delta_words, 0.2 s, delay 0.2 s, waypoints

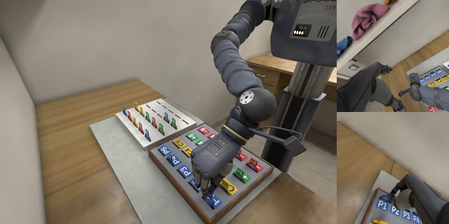R 84 378 254, -5 100 -3, -88 -6 -47, 0, tips 15 40 124, 16 54 126, 7 44 65, -10 42 58, -22 41 52. L 181 -3 311, 0 100 0, 78 0 63, 96, tips 15 12 123, 21 -106 124, 4 -106 125, -13 -107 122, -28 -104 102. Base. Camera 1325, -1 53 85, 100 3 0

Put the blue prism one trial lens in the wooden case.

R down 10 away 1 tipaway 0 open 1t501507498i501493498m500500500r500500500l501499501 L left 1 B501500500
